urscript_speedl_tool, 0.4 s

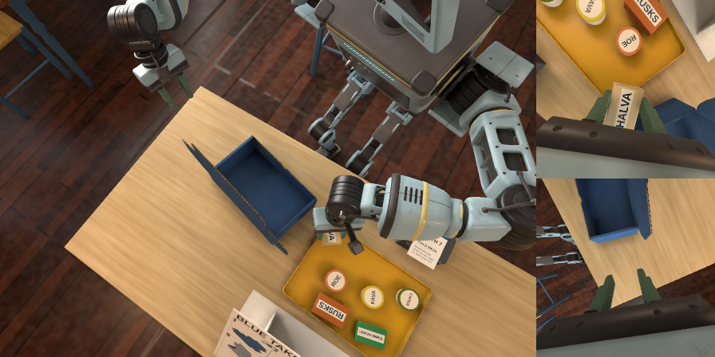R -240 687 456, 20 95 -22, -73 0 -68, 40. L 145 829 132, 0 98 -21, -100 -1 -7, 49. Base. Camera 946, -2 94 33, 100 2 0

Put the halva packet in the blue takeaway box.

speedl(in_tool([0.000, 0.000, 0.000, 0.00, 0.00, 0.00]), a=5) # right
rq_move(162) # right
speedl(in_tool([-0.150, 0.227, -0.046, -0.18, -0.01, 0.91]), a=5) # left
rq_move(164) # left
set_base([0.000, 0.000, 0.000])
